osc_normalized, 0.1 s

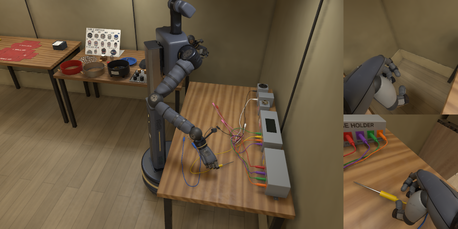R 44 -677 880, 34 1 -94, 2 -100 0, 12, tips 18 27 107, 17 66 108, 6 43 74, -10 40 66, -21 39 60. L 441 350 1024, 14 -31 -94, -91 -42 0, 12, tips 17 -27 107, 17 -66 108, 6 -44 74, -10 -40 66, -21 -39 60. Base. Camera -518 -1590 2032, 25 76 -60, 95 -32 -1

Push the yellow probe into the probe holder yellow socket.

[0.000, 0.000, 0.000, 0.000, 0.000, 0.000, 0.75, 0.000, 0.000, 0.000, 0.000, 0.000, 0.000, 0.000, 0.000, 0.000, 0.000, 0.000, 0.000, 0.000, 0.000, 0.000, 0.000, 0.000, 0.000, 0.000, 0.000, 0.000, 0.74, 0.000, 0.000, 0.000, 0.000, 0.000, 0.000, 0.000, 0.000, 0.000, 0.000, 0.000, 0.000, 0.000, 0.000, 0.000, 0.000, 0.000, 0.000]
